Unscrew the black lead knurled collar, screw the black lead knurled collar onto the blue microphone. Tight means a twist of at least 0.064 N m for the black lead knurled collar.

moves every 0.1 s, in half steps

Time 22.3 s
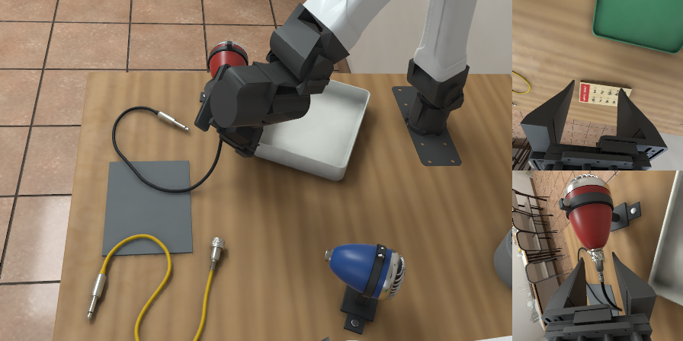C548 R499646423438562548572570502048 L520640278501600501510501401075

R482424500490516653500
R493436504493512623500
R499446504495510598500
R502474501501506564500
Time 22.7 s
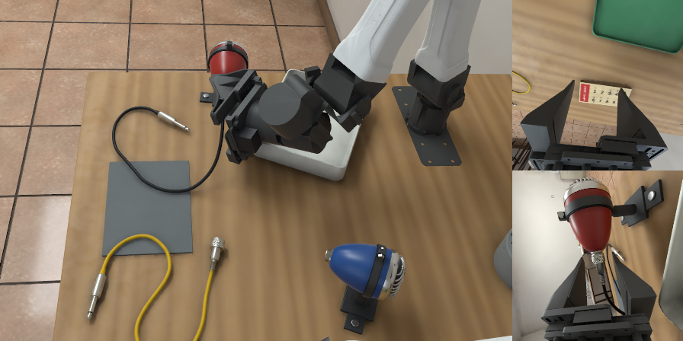C548 R499644424418528549533594501048 L520640278501600501510501401075

R504504501507502527466
R504518501505498495500
R502522501503496468500
R518534508501496436500
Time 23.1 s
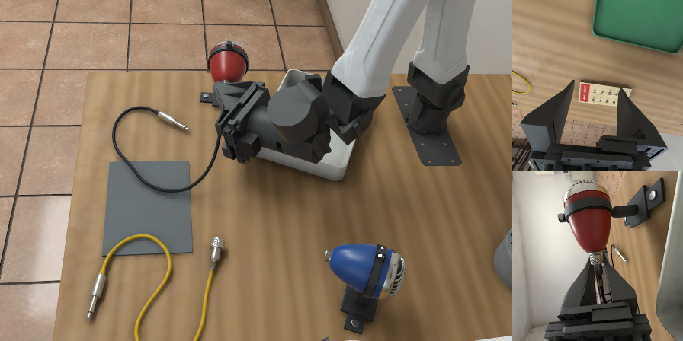C548 R499645425416521550526597502018 L520640278501600501510501401075

R539550515502496399500
R556554517501498370500
R573554519501498345494
R585542518500498325500
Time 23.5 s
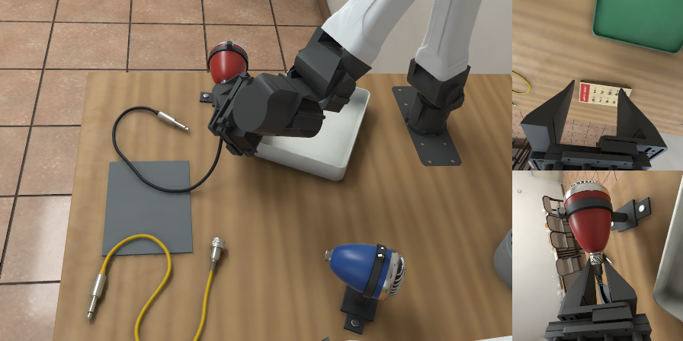C548 R499647424433557548565576502018 L520640278501600501510501401075

R593528516500498315500
R587514511499498319500
R576504506496498334500
R546502503496500375500
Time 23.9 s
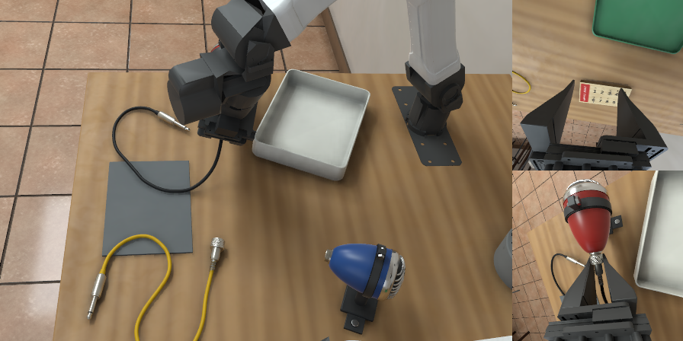C548 R501650424486588546599514502018 L520640278501600501510501401075

R510500500496500427530
R473490492497502505500
R440476484498504577500
R436460485499508630500
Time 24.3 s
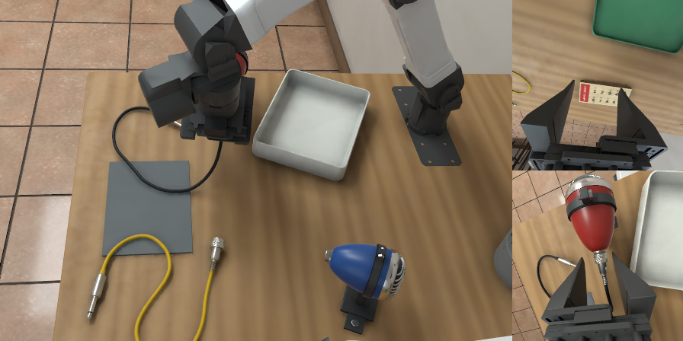C548 R500651424494588546600506501048 L520640278501600501510501401075

R438438482499514669500
R443418479493516689500
R453412483490518694500
R469418491490516676500
